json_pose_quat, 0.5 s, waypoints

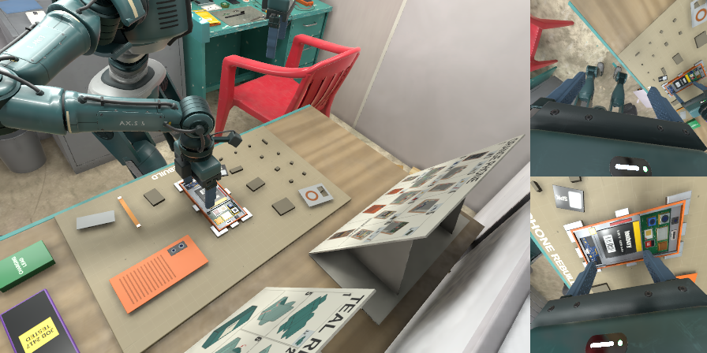R 340 -389 45, -1 0 -100, 82 -57 -1, 82. L 415 -48 273, 0 0 -100, 0 -100 0, 110. Base. Camera 543 -834 614, -9 69 -72, 96 25 12
{"right": {"position": [0.340, -0.389, 0.045], "rotation": [0.003, -0.887, -0.462, 0.002], "gripper": 0.082}, "left": {"position": [0.415, -0.048, 0.273], "rotation": [0.000, 1.000, 0.001, 0.000], "gripper": 0.110}, "base": [0.000, 0.000, 0.000]}

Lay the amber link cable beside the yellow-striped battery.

{"right": {"position": [0.220, -0.469, 0.041], "rotation": [0.002, -0.886, -0.463, 0.003], "gripper": 0.110}, "left": {"position": [0.414, -0.048, 0.273]}}
